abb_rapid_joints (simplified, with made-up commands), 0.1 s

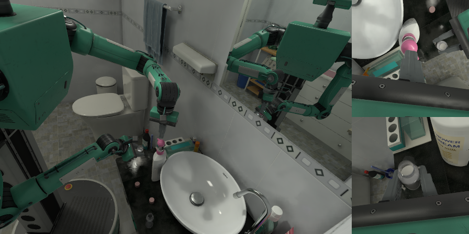R joints -9 3 -43 110 -5 -52 24, 416 91 136, 57 49 -66, 41 -86 -28, 30. L joints 63 27 -75 106 70 -95 -30, 513 49 296, -2 -7 -100, -97 26 0, 0. Torso joints 739. Base. Camera 487 -559 852, 10 80 -60, 99 -3 13
T_ROB_R: MoveAbsJ [-8.8,3.2,-43.0,109.9,-5.2,-52.5,24.1], v10, fine, tool0;
T_ROB_R: g_MoveTo 30.0;
T_ROB_L: MoveAbsJ [63.4,26.6,-75.3,106.1,69.9,-94.8,-30.1], v10, fine, tool0;
T_ROB_L: g_MoveTo 0.0;
Set_torso [738.8];
Set_base [0.0,0.0,0.0];

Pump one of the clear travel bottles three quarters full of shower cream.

T_ROB_R: MoveAbsJ [-13.8,6.5,-44.1,109.7,-13.9,-47.6,23.3], v300, fine, tool0;
T_ROB_R: g_MoveTo 24.3;
T_ROB_L: MoveAbsJ [63.4,26.6,-75.3,106.0,69.9,-94.8,-30.2], v10, fine, tool0;
